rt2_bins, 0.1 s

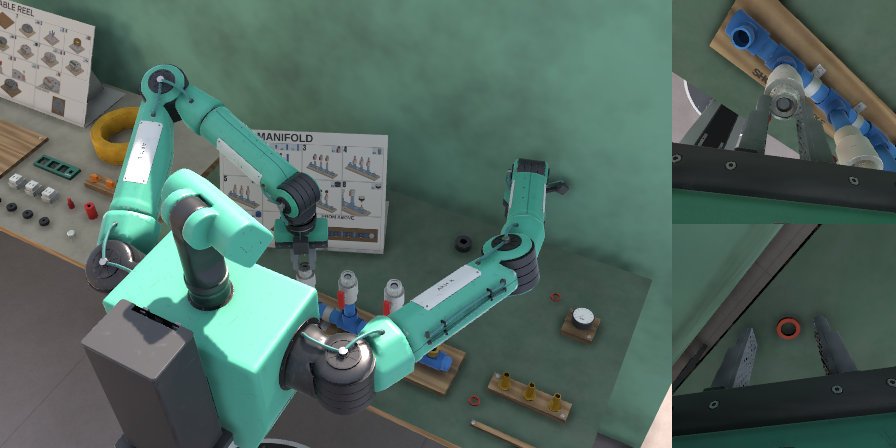R 797 -336 31, 1 -1 -100, -60 -80 0, 54. L 361 17 184, 0 1 -100, 50 -87 -1, 25. Base. Camera -547 -645 1443, 59 37 -71, 49 -87 -5

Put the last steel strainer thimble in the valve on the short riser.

0 126 129 124 128 128 128 131 128 128 128 128 128 128 197 128 128 128
